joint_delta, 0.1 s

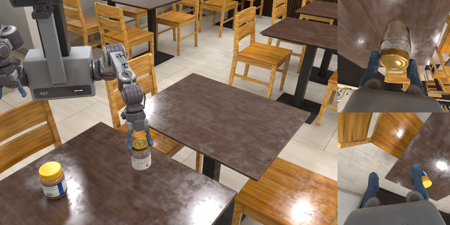R joints 164 5 43 85 76 -75 -34, 345 -129 1022, 0 0 -100, 0 100 0, 72. L joints 133 8 -7 57 1 -55 -1, 576 327 905, 35 7 -93, -19 98 0, 61. Torso joints 446. Base. Camera 1436 287 1591, -83 14 -54, 17 99 0

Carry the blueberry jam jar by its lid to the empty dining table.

R500500501500500500501500 L550517475581506534494485 B500500500
